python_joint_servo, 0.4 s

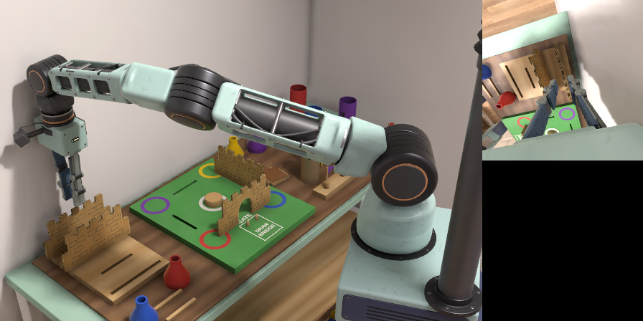R joints -11 71 -46 41 44 80 96, 713 -42 154, -1 0 -100, 91 -40 -1, 26. Torso joints 359. Base. Camera -10 974 986, 27 -80 -54, -95 -30 -2
arm.servo_j([-0.190, 1.231, -0.803, 0.716, 0.760, 1.399, 1.677])
arm.gripper.move(0.026)
torso.move(0.359)
base.move(0.000, 0.000, 0.000)

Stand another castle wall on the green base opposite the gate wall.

arm.servo_j([-0.199, 1.229, -0.799, 0.752, 0.763, 1.359, 1.662])
